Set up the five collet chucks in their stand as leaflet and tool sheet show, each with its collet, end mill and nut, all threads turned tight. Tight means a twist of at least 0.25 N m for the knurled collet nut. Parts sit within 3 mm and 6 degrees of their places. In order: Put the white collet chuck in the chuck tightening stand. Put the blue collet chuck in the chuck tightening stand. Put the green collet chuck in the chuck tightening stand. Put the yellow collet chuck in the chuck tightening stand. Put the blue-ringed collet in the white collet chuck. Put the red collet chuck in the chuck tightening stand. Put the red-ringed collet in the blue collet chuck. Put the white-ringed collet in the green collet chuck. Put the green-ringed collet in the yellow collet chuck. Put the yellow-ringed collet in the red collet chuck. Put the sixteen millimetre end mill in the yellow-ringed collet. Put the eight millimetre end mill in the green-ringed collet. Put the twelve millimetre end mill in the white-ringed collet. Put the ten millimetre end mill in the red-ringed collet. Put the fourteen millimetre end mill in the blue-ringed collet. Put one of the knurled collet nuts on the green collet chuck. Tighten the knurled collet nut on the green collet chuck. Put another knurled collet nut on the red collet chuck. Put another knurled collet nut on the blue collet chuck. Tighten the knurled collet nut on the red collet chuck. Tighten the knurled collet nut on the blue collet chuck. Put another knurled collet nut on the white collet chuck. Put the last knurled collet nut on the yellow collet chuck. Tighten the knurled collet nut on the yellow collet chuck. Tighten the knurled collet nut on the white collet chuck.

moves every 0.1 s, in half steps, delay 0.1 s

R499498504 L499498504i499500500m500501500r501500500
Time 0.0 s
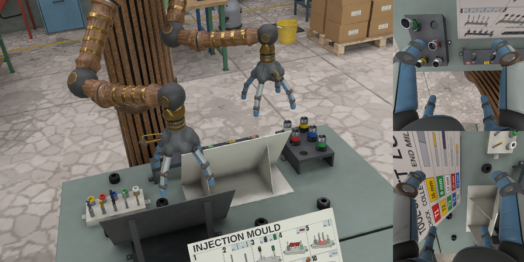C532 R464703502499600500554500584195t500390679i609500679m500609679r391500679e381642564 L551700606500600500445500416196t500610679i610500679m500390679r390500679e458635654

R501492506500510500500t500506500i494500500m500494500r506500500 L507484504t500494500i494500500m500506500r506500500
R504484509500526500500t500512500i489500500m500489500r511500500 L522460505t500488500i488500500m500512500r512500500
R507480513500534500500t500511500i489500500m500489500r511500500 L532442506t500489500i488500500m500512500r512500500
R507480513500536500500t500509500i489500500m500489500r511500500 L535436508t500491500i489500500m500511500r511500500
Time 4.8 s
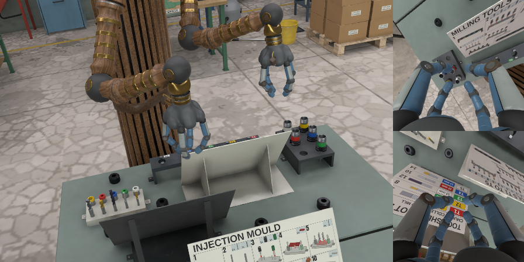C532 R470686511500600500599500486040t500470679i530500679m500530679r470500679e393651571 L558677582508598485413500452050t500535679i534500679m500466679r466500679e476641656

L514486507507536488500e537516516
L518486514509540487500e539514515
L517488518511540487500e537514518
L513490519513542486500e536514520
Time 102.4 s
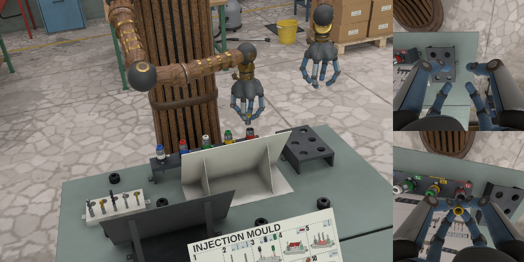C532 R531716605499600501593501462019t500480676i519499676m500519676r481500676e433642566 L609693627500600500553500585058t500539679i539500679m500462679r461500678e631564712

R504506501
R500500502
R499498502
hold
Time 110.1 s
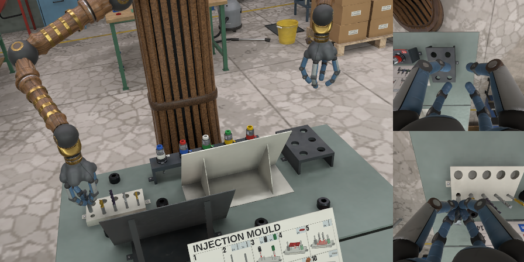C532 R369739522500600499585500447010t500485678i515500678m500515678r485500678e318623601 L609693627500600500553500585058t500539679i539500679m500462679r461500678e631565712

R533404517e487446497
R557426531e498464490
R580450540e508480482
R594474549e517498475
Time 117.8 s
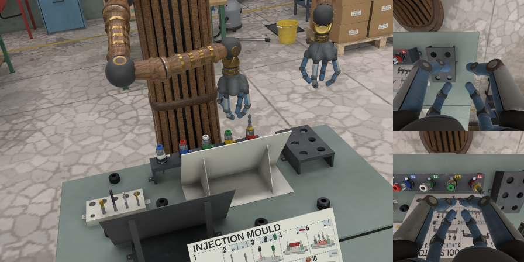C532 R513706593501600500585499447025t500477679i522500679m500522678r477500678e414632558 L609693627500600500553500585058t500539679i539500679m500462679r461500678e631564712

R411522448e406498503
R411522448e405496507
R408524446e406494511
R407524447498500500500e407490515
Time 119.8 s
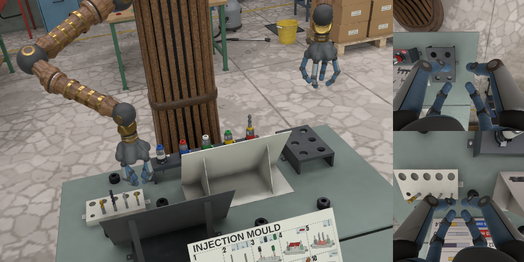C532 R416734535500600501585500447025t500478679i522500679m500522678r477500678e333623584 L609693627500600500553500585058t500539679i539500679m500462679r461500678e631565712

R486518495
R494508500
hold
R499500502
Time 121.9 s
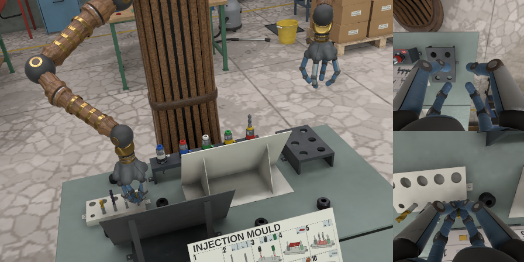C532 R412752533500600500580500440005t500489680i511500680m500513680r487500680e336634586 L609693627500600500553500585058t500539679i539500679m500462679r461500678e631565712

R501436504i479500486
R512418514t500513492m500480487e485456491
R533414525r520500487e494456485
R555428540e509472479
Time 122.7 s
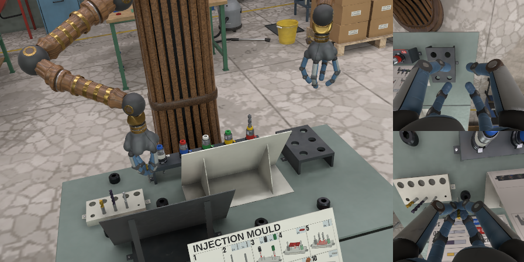C532 R428727544500600499580500440002t500490678i510500679m500512678r489500679e336623581 L609693627500600500553500585058t500539679i539500679m500462679r461500678e631565712

R585470561
R585470561e557514465
R585472561e563512464
R585472561e569510462
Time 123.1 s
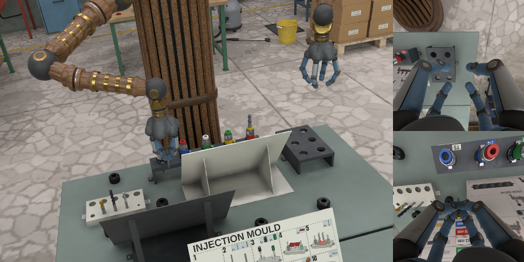C532 R447721557500600500580500439002t500490678i510500679m500512678r489500679e347626574 L609693627500600500553500585058t500539679i539500679m500462679r461500678e631565712

R583472562
R583472562
R583472560
R583472562e588514472
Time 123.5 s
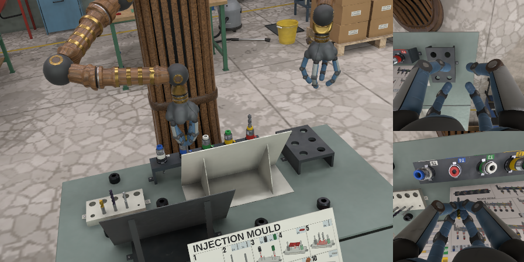C532 R467715570499600499580500439002t500490678i510500679m500512678r489500679e364629566 L609693627500600500553500585058t500539679i539500679m500462679r461500678e631565712

R583470562e592508473
R583470562e598508478
R581472562i480501487e599512484
R583472560e602508487
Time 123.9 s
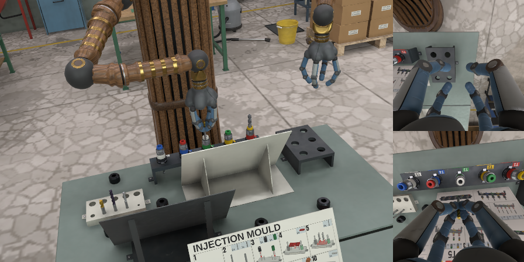C532 R486709583499600499580500440002t500490678i510500679m500512678r489500679e384632560 L609693627500600500553500585058t500539679i539500679m500462679r461500678e631564712

R580472556e601504492
R565476548e583502496
R546484538e562502499
R527488524
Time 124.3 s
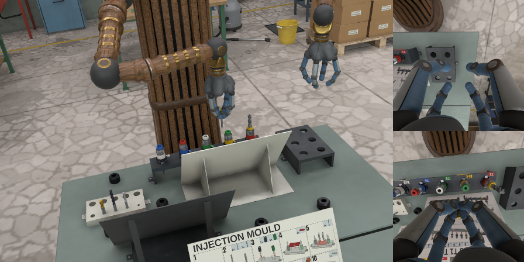C532 R503703594499600499580500439002t500490678i510500679m500512678r489500679e405633558 L609693627500600500553500585058t500539679i539500679m500462679r461500678e631564712

R514492513
hold
hold
hold
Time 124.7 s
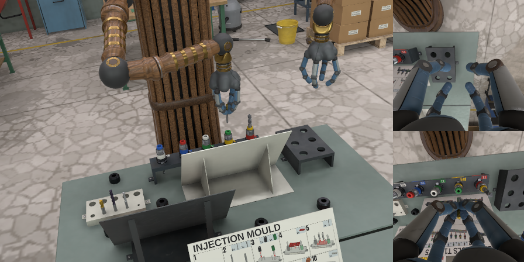C532 R508702598500600499580500440002t500490678i510500679m500512678r489500679e411633559 L609693627500600500553500585058t500539679i539500679m500462679r461500678e631564712

hold
R497520505
R498542509
R498548509
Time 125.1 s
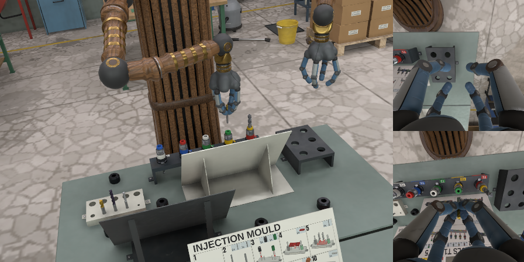C532 R508703598500600499580500440002t500490678i510500679m500512678r489500679e411634559 L609693627500600500553500585058t500539679i539500679m500462679r461500678e630565712

R498540507
R495528505i480502487r521500486
R497520503e500504502
R499514502
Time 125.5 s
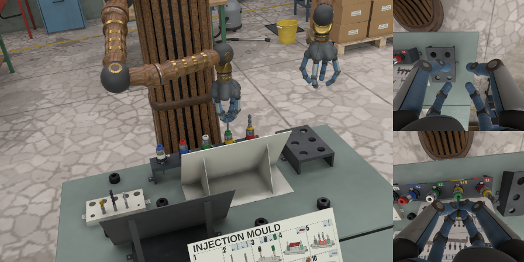C532 R508713599500600500580500440002t500491678i510500679m500512678r489500679e410639561 L609693627500600500553500585058t500539679i539500679m500462679r461500678e631565712

R499512502
hold
hold
hold
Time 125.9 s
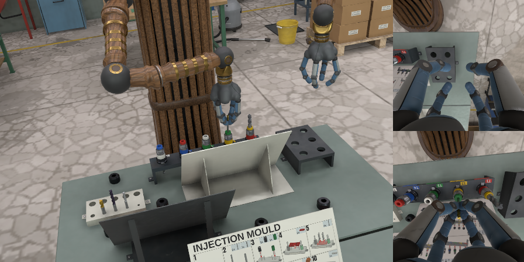C532 R508716599500600500580500440002t500491678i510500679m500512678r489500679e411639561 L609693627500600500553500585058t500539679i539500679m500462679r461500678e631565712

R497512503
R495526503
R495532503
R495532505
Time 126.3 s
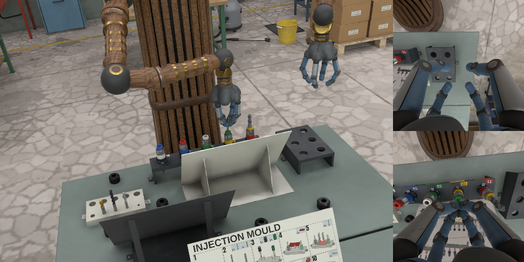C532 R507718599500600500580500440002t500491678i510500679m500512678r489500679e410641562 L609693627500600500553500585058t500539679i539500679m500462679r461500678e631565712

R497530505
R499524502t500509495i485501491m500484490r516500490
R496514501t500503498i495500497m500494497r506500497
R496504501t500499500i501500500m500501500r499500500
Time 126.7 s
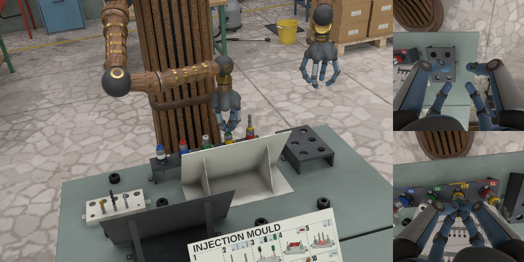C532 R507725600500600500580500440002t500490678i510500679m500512678r489500679e410644564 L609693627500600500553500585058t500539679i539500679m500462679r461500678e631564712

Rt500499500i501500500m500501500r499500500
R498500500t500498500i502500500m500502500r498500500e505494497
R498474500t500498500i503500500m500502500r498500500e506482490
R496442501t500494500i507500500m500506500r494500500e503472487
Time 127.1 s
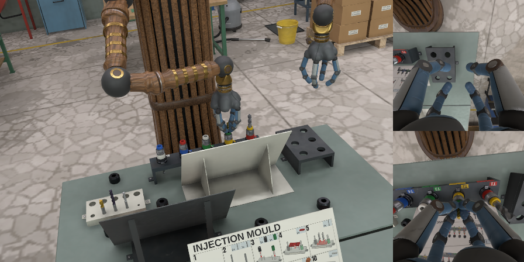C532 R507725600500600500580500440006t500488679i512500679m500514679r487500679e410644564 L609693627500600500553500585058t500539679i539500679m500462679r461500678e631565712

R487416497t500490500i511500500m500509500r491500500e494464483
R472412488t500498500i503500500m500501500r498500500e479460481
R445440470500498500500t500495500i505500500m500504500r496500500e445466485
R421474454t500495500i505500500m500504500r495500500e414474493
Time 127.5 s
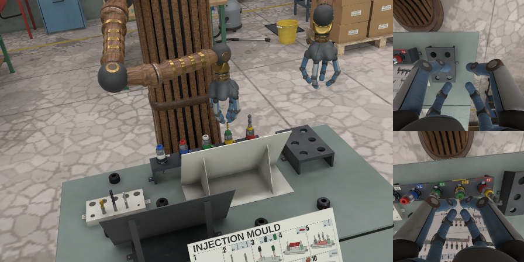C532 R505710598500600499580499440020t500480679i520500679m500520679r480500679e407637560 L609693627500600500553500585058t500539679i539500679m500462679r461500678e631565712

R408500444i505500500e397482501
R406514445502498501500e397486509
R408518446e401486514
R411518448500498502500e406484519
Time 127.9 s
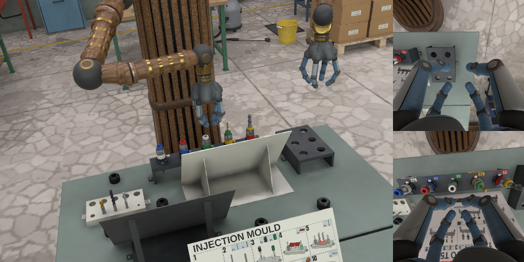C532 R487708587501600500581499441029t500476679i524500679m500524679r476500679e385632560 L609693627500600500553500585058t500539679i539500679m500462679r461500678e631565712

R411518448498498500500e407482523
R410518446498498500500e410480526
R408520446e415480529
R408518444500498500500e419478532
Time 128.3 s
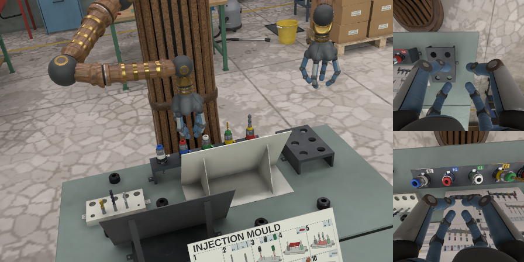C532 R467712575500600500582500442029t500475679i524500679m500524679r475500679e364629566 L609693627500600500553500585058t500539679i539500679m500462679r461500678e631565712

R408518444e424478535
R410518446e431478536
R411520448500498500500
R408518446
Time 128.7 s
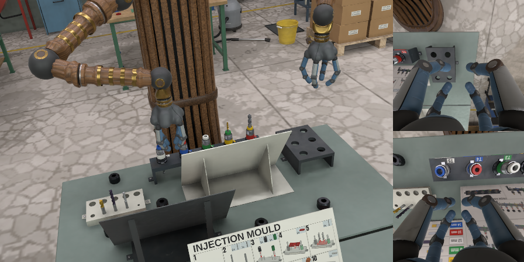C532 R448717563500600500582500443029t500475679i525500679m500524679r475500679e346624574 L609693627500600500553500585058t500539679i539500679m500462679r461500678e631565712

R408518446498498500500
R408518446e454478532
R410518446498498500500
R410518446
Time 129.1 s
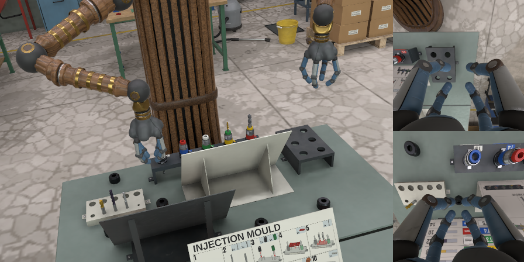C532 R428721551500600500583500445029t500475679i525500679m500524679r475500679e333620583 L609693627500600500553500585058t500539679i539500679m500462679r461500678e631565712

R409520448
R408520446500498500500e473486523
R409518448
R415516449498498500500
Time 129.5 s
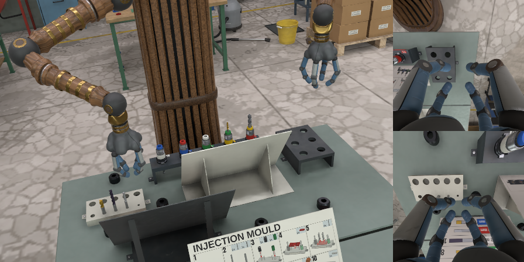C532 R408726539501600500584500446029t500475679i525500679m500524679r475500679e325617589 L609693627500600500553500585058t500539679i539500679m500462679r461500678e631565712

R427514456
R444512466
R464506480e500498500
R481502490e503494495
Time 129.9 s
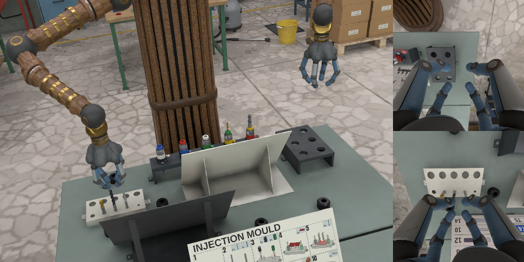C532 R393729529501600500585500447029t500475679i525500679m500524679r475500679e321616594 L609693627500600500553500585058t500539679i539500679m500462679r461500678e631565712

R493500498
hold
hold
hold
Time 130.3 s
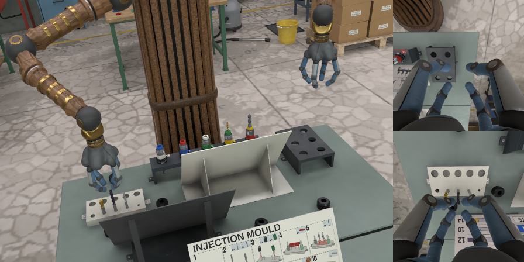C532 R390730528500600500585500447029t500475679i525500679m500524679r475500679e321615594 L609693627500600500553500585058t500539679i539500679m500462679r461500678e631565712

hold
R499520502i499500500m500499500r501500500
R499542502t500504498i493500497m500494497r506500497
R499556502t500502500i498500500m500498500r502500500
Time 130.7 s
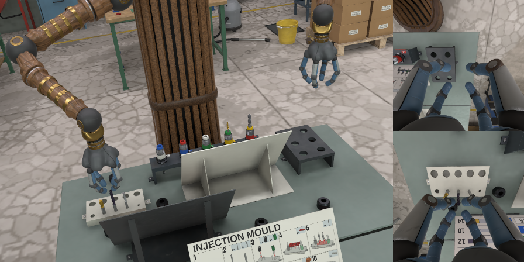C532 R390733528500600500585500447029t500476679i524500679m500524679r476500679e322617594 L609693627500600500553500585058t500539679i539500679m500462679r461500678e631565712

R499558502t500502499i496500498m500497498r503500498
R499558502t500506497i491500495m500491496r509500496e519534493
R499556502t500503501i497500501m500498501r503500501e518528491
R501550504r500500503e519530493
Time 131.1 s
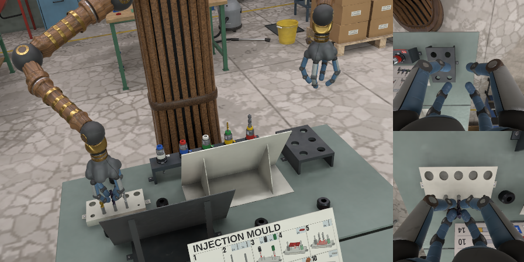C532 R390745528500600500585500447016t500481676i516500675m500517676r483500676e325624593 L609693627500600500553500585058t500539679i539500679m500462679r461500678e631565712

R500540502t500500502i502500503m500501503r499500503
R499522502498498500500t500504500i497500501m500497501r503500501
R499508502t500505500i495500500m500496500r505500500
Rt500505500m500495500r505500500
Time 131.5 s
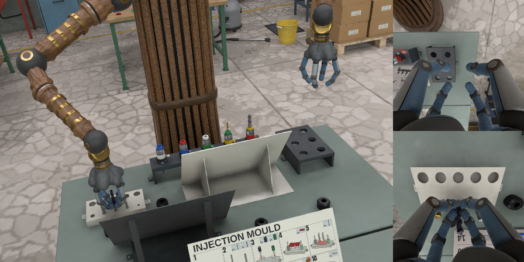C532 R390753528500600500585500447014t500483679i517500679m500517679r483500679e327629593 L609693627500600500553500585058t500539679i539500679m500462679r461500678e631565712

Rt500501500i498500499m500498499r502500499
Rt500505497i491500495m500491495r510500495
R499498502t500510493i483500490m500484490r517500489
R499492502t500513492i480500488m500481488r520500487
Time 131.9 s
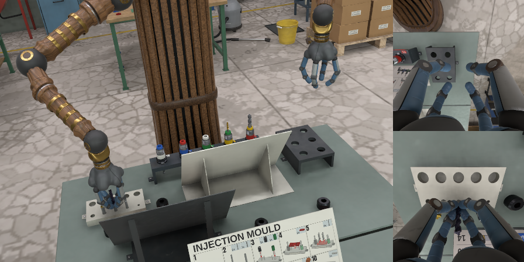C532 R390753528500600500585500447008t500486678i514500678m500514678r486500679e327630593 L609693627500600500553500585058t500539679i539500679m500462679r461500678e631565712

R499482502r519500488
R499456502
R500428502
R500406502e481446497
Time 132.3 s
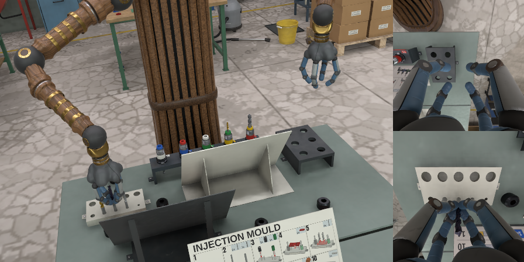C532 R390746528500600499585500447006t500487677i513500678m500513677r487500678e326627593 L609693627500600500553500585058t500539679i539500679m500462679r461500678e631565712

R508396506e482438494
R531406523e490448492
R558424541502500500500e501466487
R577448555e512484481
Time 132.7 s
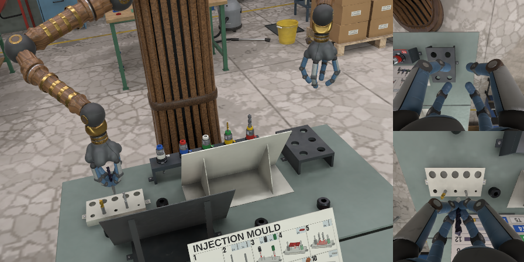C532 R395726531500600499585499447006t500487677i513500678m500513677r487500678e321615594 L609693627500600500553500585058t500539679i539500679m500462679r461500678e631565712

R585464561e520496474
R588474565e528506470
R590476564e536510464
R590478564e540510461
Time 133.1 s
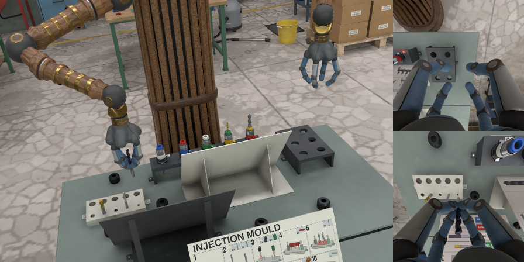C532 R414718544500600499585500447006t500487677i513500678m500513677r487500678e324613589 L609693627500600500553500585058t500539679i539500679m500462679r461500678e631565712

R588478565
R588478565502500500500
R588478565
R588478565e563520456
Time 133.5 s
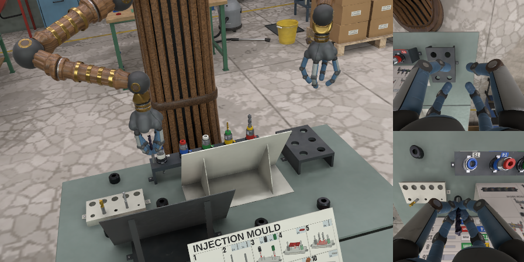C532 R433714557500600499585500447006t500487677i513500678m500513677r487500678e333616581 L609693627500600500553500585058t500539679i539500679m500462679r461500678e631565712

R588476565e569516454
R586476563e575518455
R586478563e582522457
R586478565e591524459
